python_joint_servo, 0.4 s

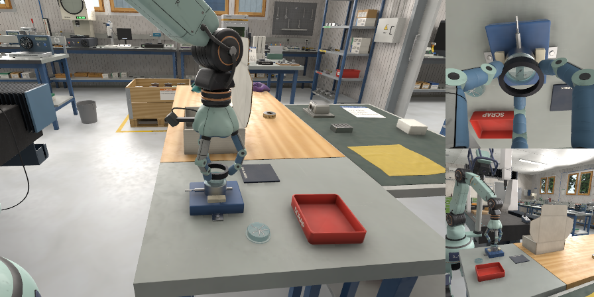R joints -22 10 107 -5 54 -25, 396 161 89, 0 0 -100, 65 76 0, 50, tips 0 -31 145, 29 18 146, -30 17 146. Torso joints 180. Base. Camera 295 -351 376, 20 89 -41, 98 -21 2
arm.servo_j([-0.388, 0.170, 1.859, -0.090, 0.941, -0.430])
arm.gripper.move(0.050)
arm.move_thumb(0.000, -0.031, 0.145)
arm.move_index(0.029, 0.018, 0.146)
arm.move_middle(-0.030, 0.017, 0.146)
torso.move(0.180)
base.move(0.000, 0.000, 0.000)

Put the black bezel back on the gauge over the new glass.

arm.servo_j([-0.382, 0.189, 1.885, -0.091, 0.893, -0.655])
arm.gripper.move(0.035)
arm.move_thumb(0.000, -0.003, 0.132)
arm.move_index(-0.008, -0.002, 0.125)
arm.move_middle(0.007, -0.004, 0.124)
